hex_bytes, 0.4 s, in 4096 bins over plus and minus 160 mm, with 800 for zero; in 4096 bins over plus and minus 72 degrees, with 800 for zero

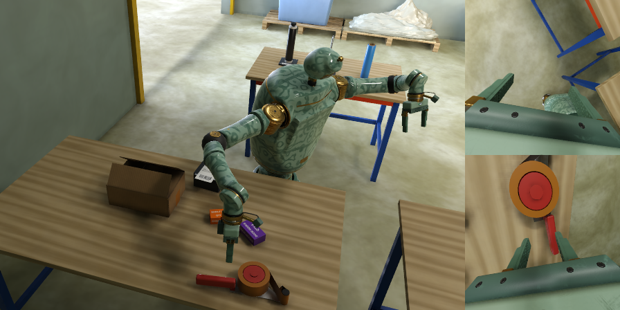R 39 1033 929, -2 96 -27, -6 -27 -96, 50. L 855 896 1580, 15 95 -28, -88 -1 -48, 110. Base. Camera 1149, 3 57 82, 100 -5 0

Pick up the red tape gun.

72F88D87B7E97EE8198B3800800800800800800000800800800
